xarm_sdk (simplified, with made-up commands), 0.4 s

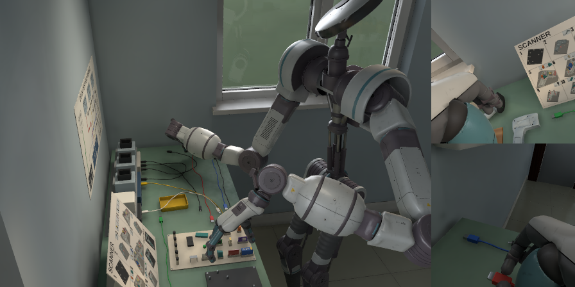R 279 -732 775, -8 -41 -91, -96 28 -4, 3, tips 24 40 134, 27 72 136, 9 55 79. L 604 273 1053, 0 0 -100, -100 0 0, 119, tips 21 14 152, 30 -130 154, 6 -130 154. Base. Camera 1069 1058 1911, -40 -78 -49, -89 46 1
right.set_servo_cartesian([278.9, -732.3, 774.8, -177.2, -24.4, -107.7])
right.set_gripper_position(23)
right.move_thumb(24.5, 39.9, 133.7)
right.move_index(26.9, 71.7, 135.7)
right.move_middle(9.0, 55.2, 78.8)
left.set_servo_cartesian([604.3, 272.9, 1052.5, -180.0, 0.0, -90.0])
left.set_gripper_position(850)
left.move_thumb(21.4, 13.5, 151.9)
left.move_index(29.9, -129.6, 153.6)
left.move_middle(5.8, -130.1, 154.5)
base.move(0.0, 0.0, 0.0)

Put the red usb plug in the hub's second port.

right.set_servo_cartesian([358.8, -677.2, 786.6, -178.8, -23.5, -84.8])
right.set_gripper_position(4)
right.move_thumb(26.5, 53.9, 126.7)
right.move_index(29.9, 58.7, 128.7)
right.move_middle(9.0, 56.2, 78.8)
left.set_servo_cartesian([604.2, 273.4, 1051.7, -180.0, 0.0, -90.0])
left.move_thumb(21.3, 13.5, 151.9)
